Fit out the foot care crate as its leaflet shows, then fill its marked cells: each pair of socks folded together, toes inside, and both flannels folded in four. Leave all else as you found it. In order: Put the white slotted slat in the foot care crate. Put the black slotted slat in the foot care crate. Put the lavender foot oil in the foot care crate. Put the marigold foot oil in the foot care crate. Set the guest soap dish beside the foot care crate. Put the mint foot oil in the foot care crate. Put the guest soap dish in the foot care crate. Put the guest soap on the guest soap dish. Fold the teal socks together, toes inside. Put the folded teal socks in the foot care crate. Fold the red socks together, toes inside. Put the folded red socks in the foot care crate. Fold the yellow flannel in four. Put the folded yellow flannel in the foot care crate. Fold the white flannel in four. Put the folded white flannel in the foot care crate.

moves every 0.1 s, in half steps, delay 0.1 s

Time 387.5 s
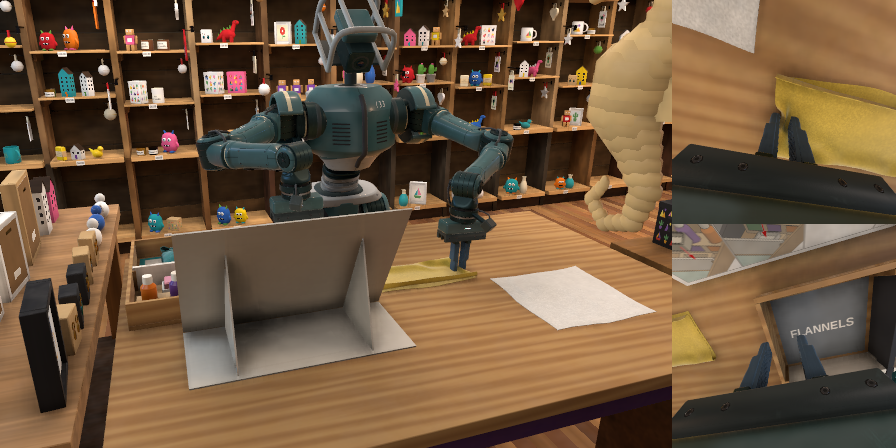C519 R479618531500600500405500469035e424570582 L578641559497600498405497469008e613576626

hold
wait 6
L500506502
L500508502
hold
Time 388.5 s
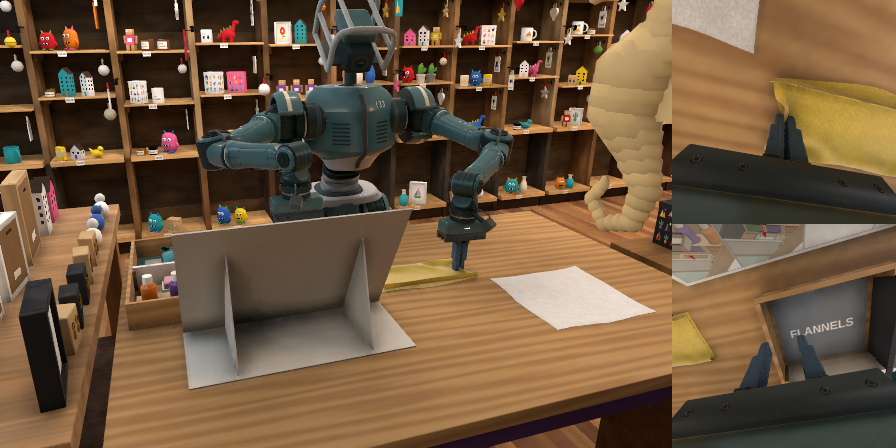C519 R479617531500600500405500469035e424569582 L578641559497600498405497469003e613576626

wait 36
L492486499
L486464498
L479450493
L475454494
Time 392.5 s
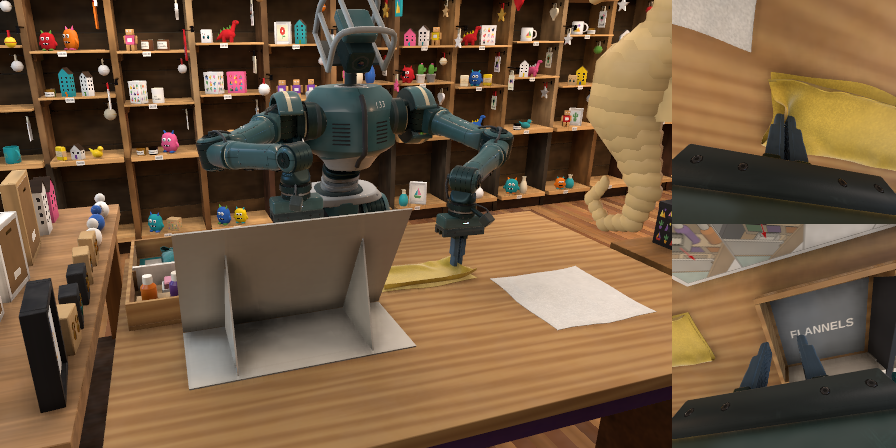C519 R479618531500600500405500469035e424569582 L575635558497600498405497469003e612574624

L470460490
L468464491
L464466489498500500500
L466472489
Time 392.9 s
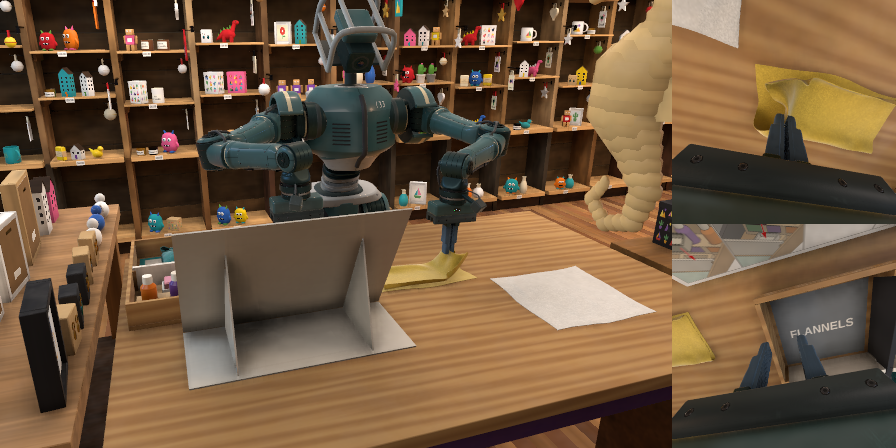C519 R479617530500600500405500469035e424569582 L568627556497600498405497469003e608570621

L477484493
hold
hold
hold
hold
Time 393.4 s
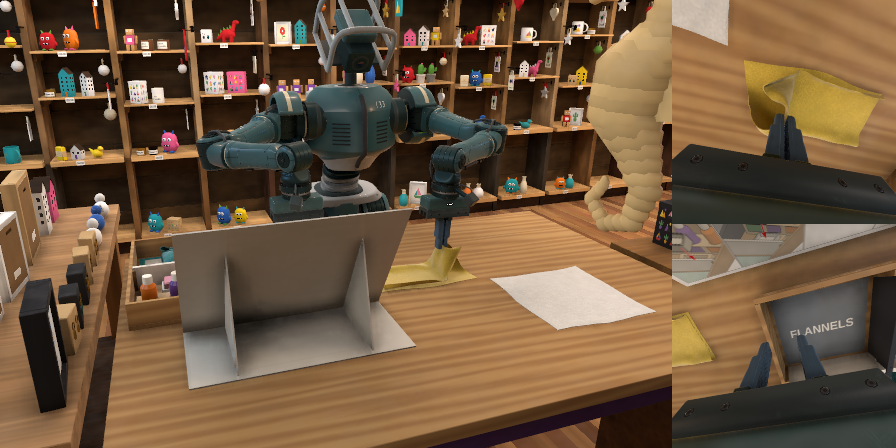C519 R479617530500600500405500469035e424569582 L565624555497600497405496469003e606569620

L519512505
L538524511
L544534514
L538536512502500500500
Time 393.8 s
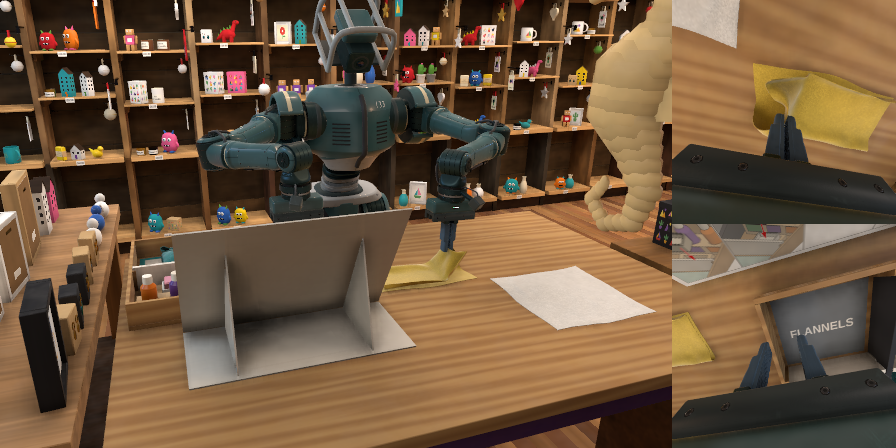C519 R479618530500600500405500469035e424569582 L571629557497600497405496469003e610571623

L530538510504500499500
L525540506504500497500
L519540507
L515536506502500500515
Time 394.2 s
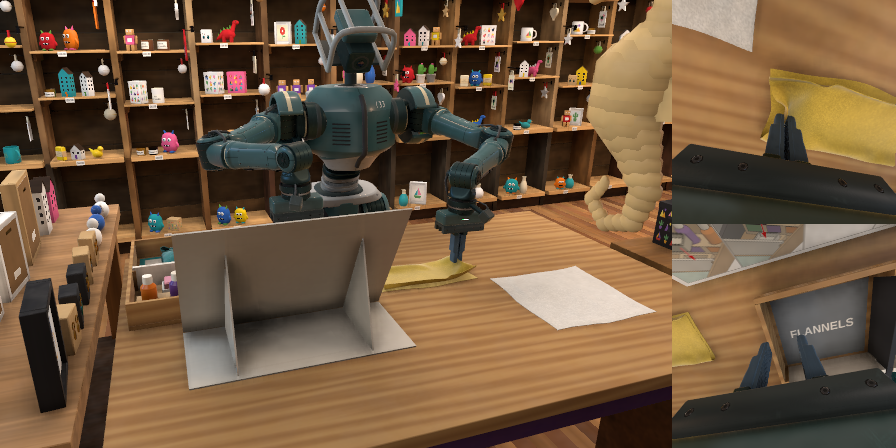C519 R479618530500600500405500469035e424569582 L577637559498600500405498469003e612575625

L507522503
L500508500500500500528
L496500499
L494500499
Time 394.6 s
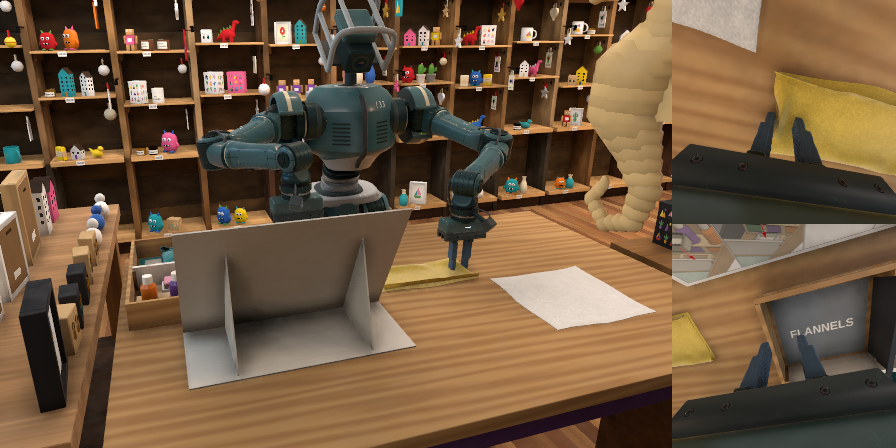C519 R479618530500600500405500469035e424569582 L578640559498600500405498469034e612576625

L493500497
L493502497
hold
hold
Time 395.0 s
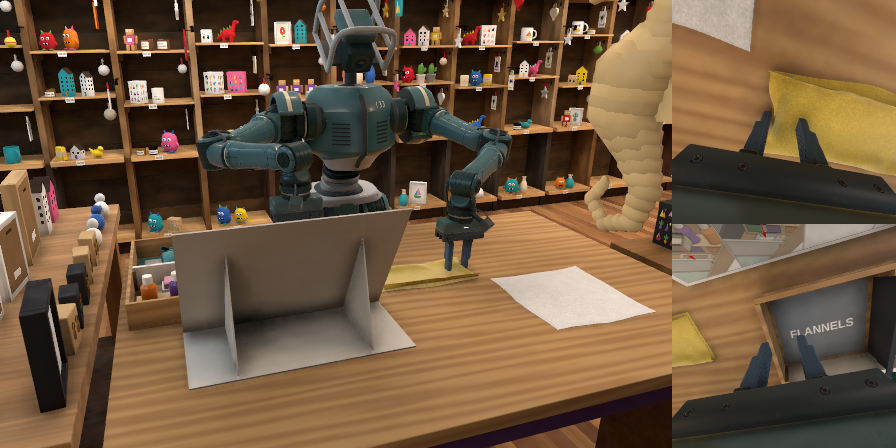C519 R479618530500600500405500469035e424569582 L576640559498600500405498469035e611576624

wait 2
L494498499
L489498496498500500500
L489498496
L496500499
